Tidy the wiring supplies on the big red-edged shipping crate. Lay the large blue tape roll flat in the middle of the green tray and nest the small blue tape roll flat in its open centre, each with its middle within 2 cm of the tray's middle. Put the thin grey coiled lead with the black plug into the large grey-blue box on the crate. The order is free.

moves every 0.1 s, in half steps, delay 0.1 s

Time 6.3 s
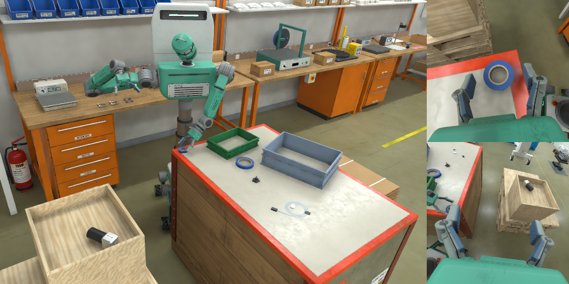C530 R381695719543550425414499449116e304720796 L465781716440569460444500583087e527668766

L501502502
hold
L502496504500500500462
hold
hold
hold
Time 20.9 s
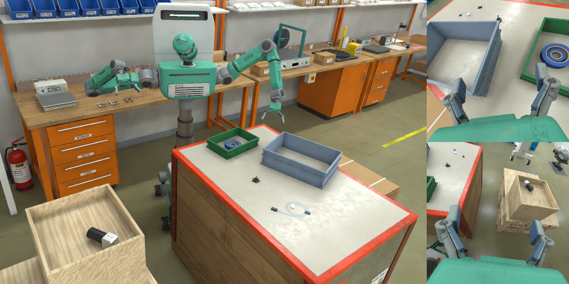C530 R382694719543550425414499449116e304721796 L608742749481559422403500524116e600644842

L501498502
B501498500
B502493500
B505485500
B507476500
B510468500
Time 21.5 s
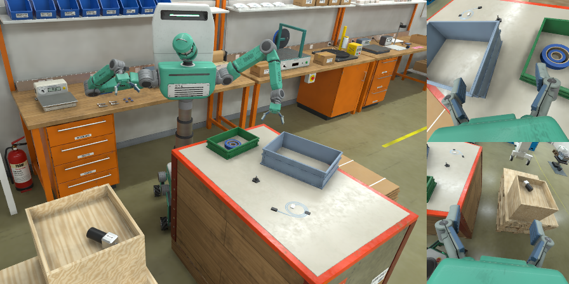C530 R381694718543550425414498449116e301721795 L607743748480559421403499524116e598644840

B512462499
B514455499
B516449500
B518445500
B519441499
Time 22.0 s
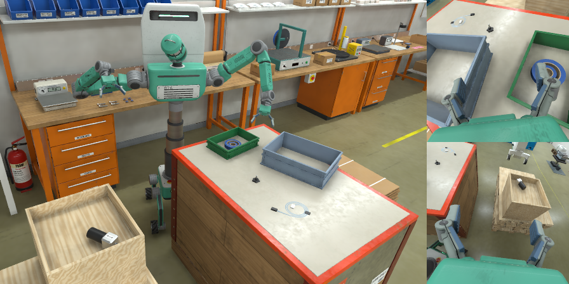C530 R360694705543550425414499450116e282722784 L586742735480559422403500524116e578644828

B520437499
B521434500
B522432500
B522431499
B522432499
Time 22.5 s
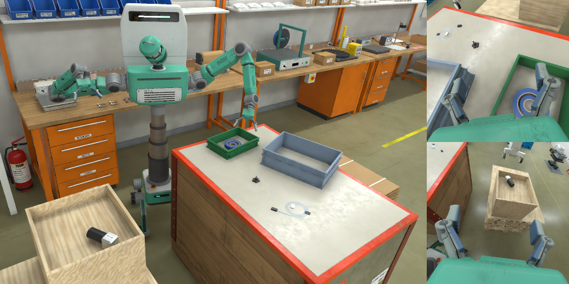C530 R330694686543550425414499450116e252721764 L556742715480559422403500524116e548644808

B521433499
B520436499
B520440500
B519444500
B516448499
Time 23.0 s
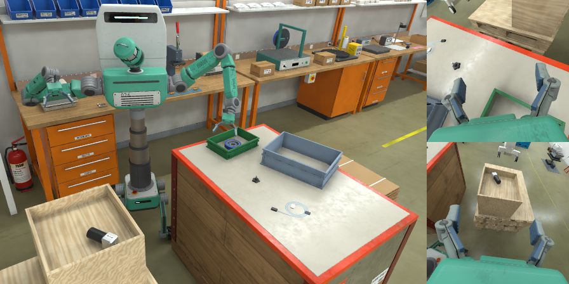C530 R298695666543550425413499450116e221721744 L524742695480559422403500524116e517644788

B514453499
B513460500
B511468500
B508475500
B505483500
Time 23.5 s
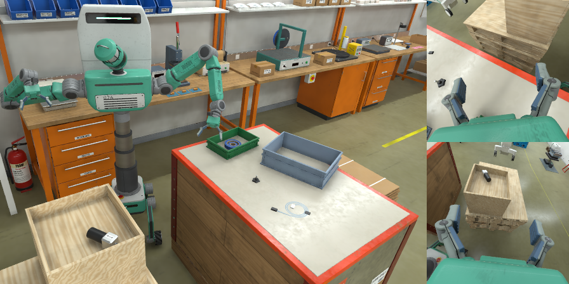C530 R276695653543550425413499450116e200720731 L503742681480559422403500524116e497644774

B503491500
B504498500
B511502499
B522505499
B535506499
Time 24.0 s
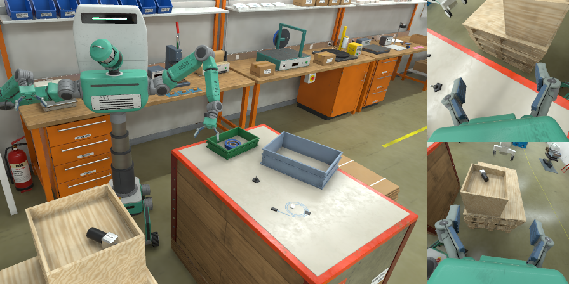C530 R273694650543550424413499450116e196719726 L500742677480559422403500524116e493645770

B545508499
B554509498
B560511498
B564512498
B565512498
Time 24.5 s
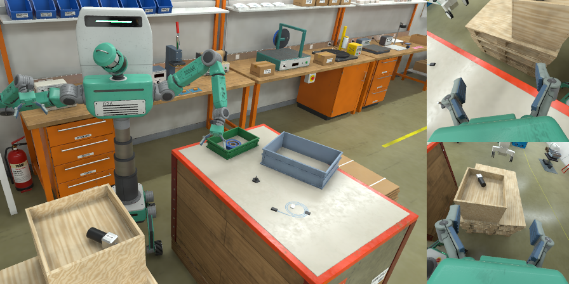C530 R283695627542550424413499451116e207720705 L510742653480559422403500525116e504644746

B563512498
B560511499
B553510499
B545508498
B535506499
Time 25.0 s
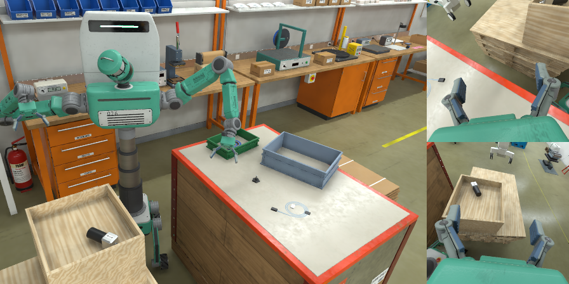C530 R297695596542550424413499451116e220721676 L524742622479559422403500526116e517644716

B523504499
B510502500
hold
hold
hold
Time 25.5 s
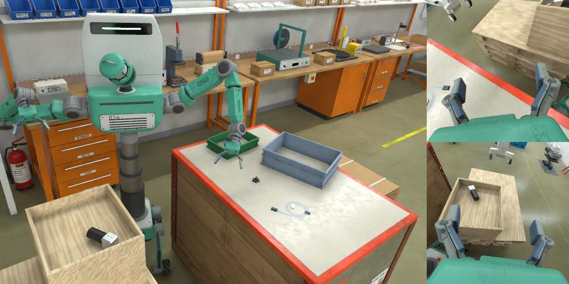C530 R301694587542550424413499451116e225721666 L528742612479559422403500526116e522644705

hold
hold
hold
hold
hold
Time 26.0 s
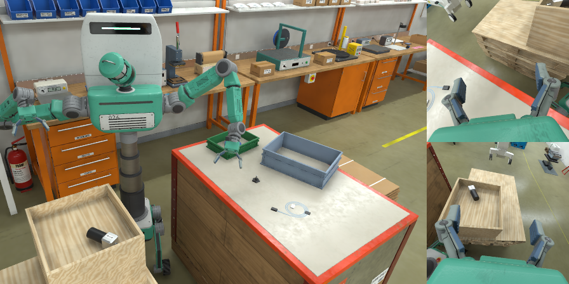C530 R301694587542550424413499451116e224721666 L528742612479559422403500526116e522644705

hold
R501500502 L501500502
R499512503e500514500 L499512503e501516497
R499528503e500530500 L499528503e499532498
R499540503e499542498 L499540503e499544498
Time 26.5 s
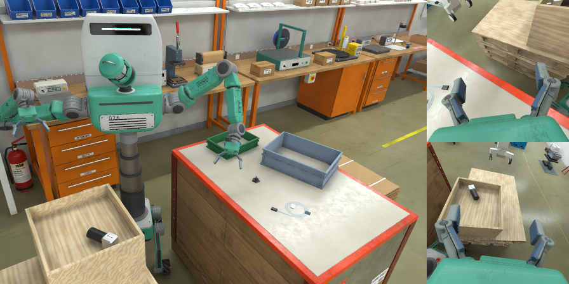C530 R301697587542550424413499451116e225722667 L528744612479559422403500526116e522645705

R501538502e501542497 L501540502e499544498
R501530502e501532497 L501530502e498534496
R499514503e499516498 L501514502e498518496
R500502504
hold
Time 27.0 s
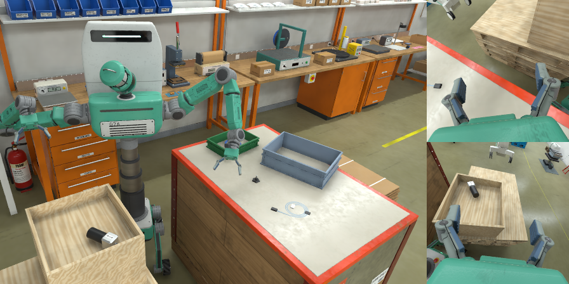C530 R301705587542550424413499451116e225731666 L528752612479559422403500526116e522655705

hold
hold
L521502501500498500460
L546504497500494500460
L570506495500484500460
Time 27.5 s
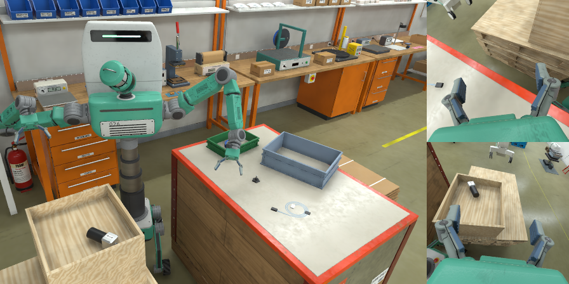C530 R301705587542550424413499451116e224731666 L531753612480559422403500525116e522655705

L584510492500474500500
L588510492497468499460
L587508493497464499471
L587508493499464498500e523532510
L587508493500464500500e510518484
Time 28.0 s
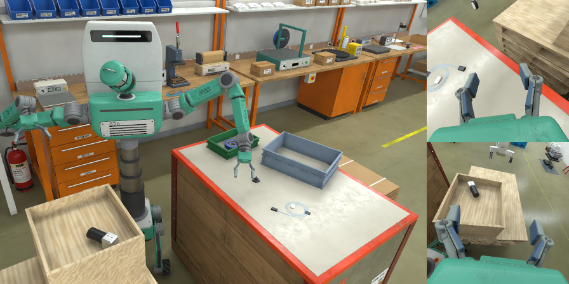C530 R301705587542550424413499451116e224731666 L553756609500558419400500499070e527662706

L584510492500462500500e498506456
L583508491499462498500e490502442
L584508492499462498500
L585508494499462498500
L585508494499462498500
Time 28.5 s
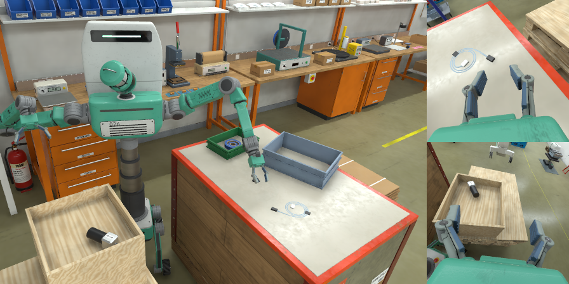C530 R301705587542550424413499451116e225731666 L576759607527558423406499466047e528665696

L584510492499464498500
R498498501 L584512492499462498500
L584512492499462498500
L583512491501462497500
L584512492499464498500
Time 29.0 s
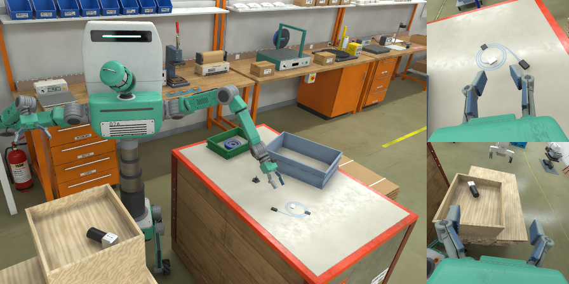C530 R301705587542550424413499451116e225731666 L599763604551558436422500437047e524671678

L584516492499470498500
L581520492500476500500
L563520492500486500500
L541516497
L519508501499498498500
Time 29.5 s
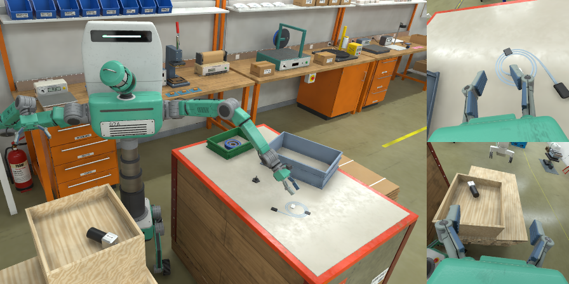C530 R301705587542550424413499451116e225731666 L619769601563558448437500423047e527687669

hold
hold
hold
L498496501
hold
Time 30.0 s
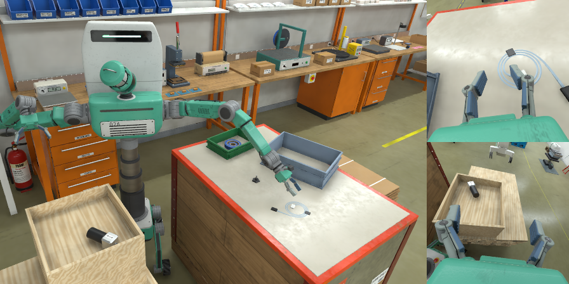C530 R301705587542550424413499451116e225731666 L620770601564557448437500422047e528690669

L505504493
L518520479500502500500
L526536473500504500500
L527546479
L523548488499502498500
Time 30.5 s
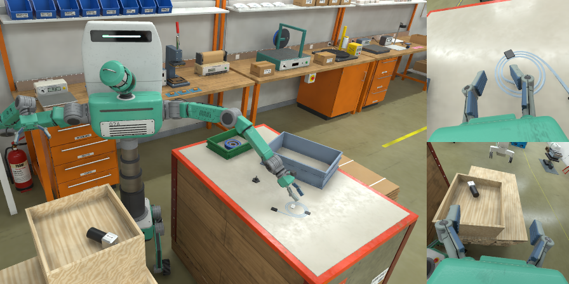C530 R301705587542550424413499451116e224731667 L624776596563557448436500423047e532701671

L513542495
L505530502
L499514503
L496506505
L496506505503500501460
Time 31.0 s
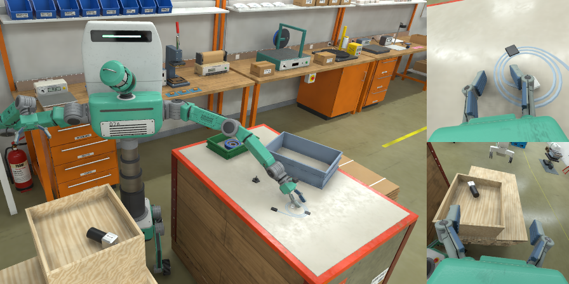C530 R301705587542550424413499451116e225731666 L627784595563556447436499423047e534718673

L496504505503500501460
L496504502502502499460
L496504502
hold
L497504504502500499462
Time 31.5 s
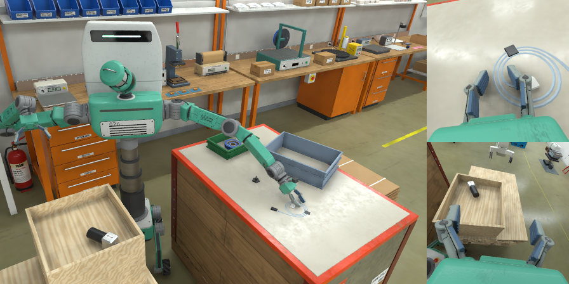C530 R301705587542550424413499451116e224731666 L627784595563557447435500424028e534718673

hold
hold
L497496504
L498478505
L498456510
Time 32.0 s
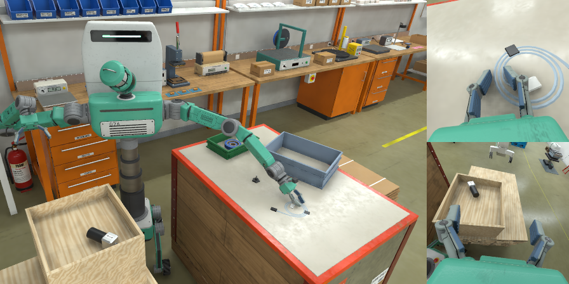C530 R301705587542550424413499451116e225731666 L627784595563557447435500424025e534718673

L500434518
L500432525
L500446525
L500466518
L498484510
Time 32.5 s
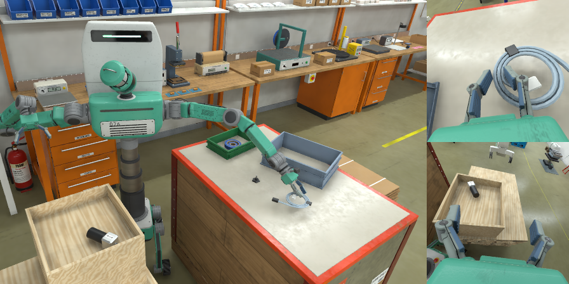C530 R301705587542550424413499451116e225731666 L628771600563557447435501424025e535703677

L497492504
L496492502498500501500
hold
hold
hold
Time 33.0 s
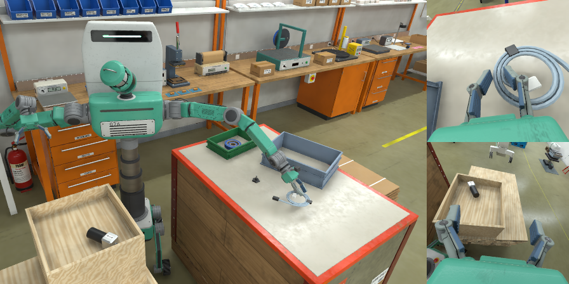C530 R301705587542550424413499451116e224731666 L629770600563557447435500424025e536702679

hold
L494492501
L492492502
L492492502
hold
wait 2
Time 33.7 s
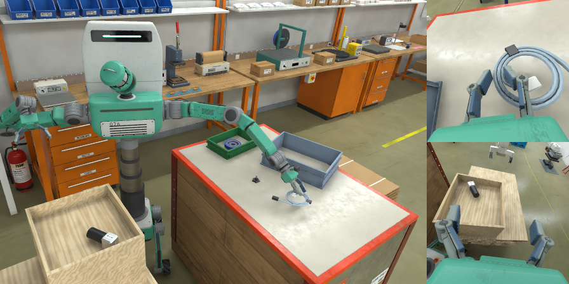C530 R301705587542550424413499451116e225731666 L628770600563557447435500424025e535701678

L502478517
L510462536498498501500
L519448558498492501500
L528444576500486500500
L533444584500482500500
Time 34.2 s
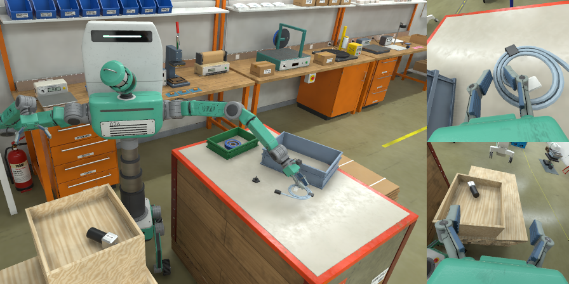C530 R301705587542550424413499451116e225731666 L632762609564557449438500421025e536696683

L535446590500478500500
L537448593500474500500
L538450595500474500500
L538454595500474500500
L539458597500472500500
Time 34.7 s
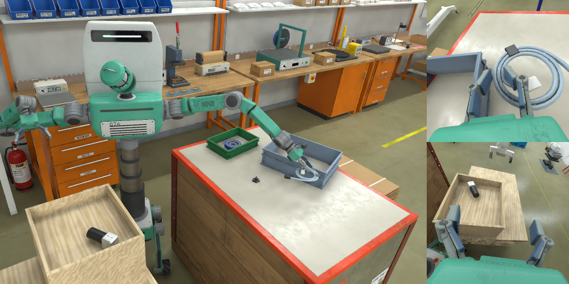C530 R301705587542550424413499451116e225731666 L642750633573557463455500410025e535683690

L539462597500474500500
L537464598500474500500e502492512
L537470602500474500500
L538474600499474498500
L537484602499474498500
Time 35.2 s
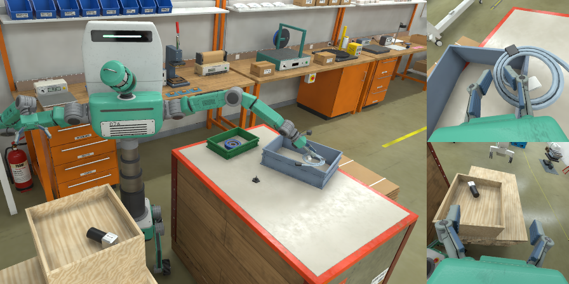C530 R301705587542550424413499451116e225731666 L653743659580558482478500403025e535680696

L537492602500474500500
L536506600500474500500
L534522600500474500500
L529542591501476497500
L523560578501476497500
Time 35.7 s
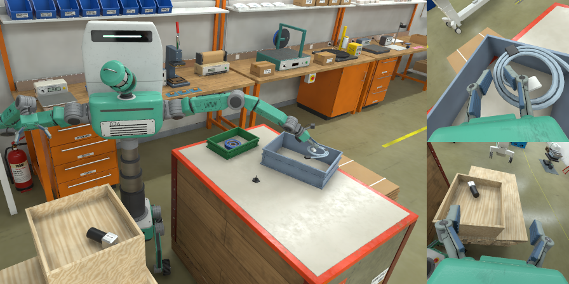C530 R301705587542550424413499451116e225731666 L663746686581558501501500400025e539687702

L513578559499480498500
L503590541500486500500
L497594524500492500500
L492590511
L490574503
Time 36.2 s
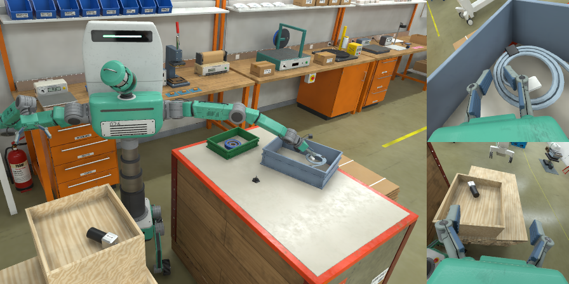C530 R301705587542550424413499451116e224731667 L667770698581558513515500401025e543708701

L488552499
L489534497
L491522496499500498519
L493510499
L493500499
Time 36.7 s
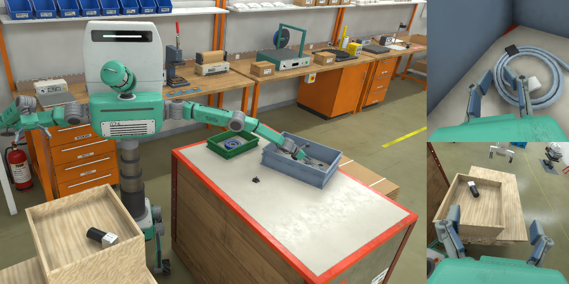C530 R301705587542550424413499451116e225731667 L665783697581557513515500401025e543720699

hold
hold
hold
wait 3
L496496505
hold
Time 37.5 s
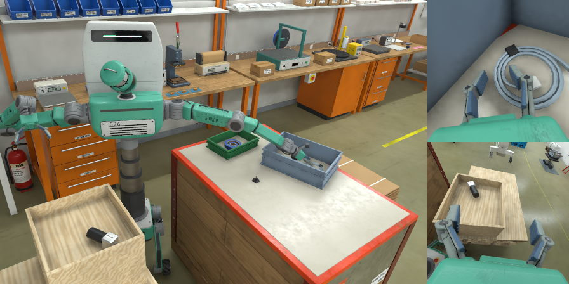C530 R301705587542550424413499451116e225731667 L665783697581557513515500401044e543720699

hold
hold
L493478499
L487456498
L479432495
